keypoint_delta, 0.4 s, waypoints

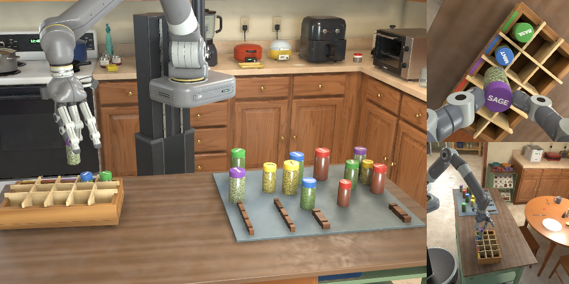R -402 451 1260, 4 100 -3, 64 -5 -77, 27, tips 0 -26 175, 30 99 175, 0 24 178, -30 99 175. Base. Camera 660, 0 35 94, 100 0 0

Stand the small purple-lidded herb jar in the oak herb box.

R475520499508499487489500510t500515495i500500500m500477491r500500500 B500500500
